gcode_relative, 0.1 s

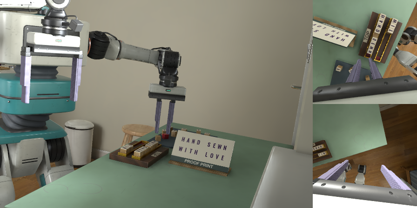R 417 -141 227, 0 0 -100, 0 -100 0, 128. L 372 339 82, 0 0 -100, -61 -79 0, 30. Base. Camera 1331 -632 418, -71 68 -17, 68 73 11

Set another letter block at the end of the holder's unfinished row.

T2 G91 G1 X-1.0 Y24.2 Z-1.8 A-0.2 B0.0 C4.1 S29.8
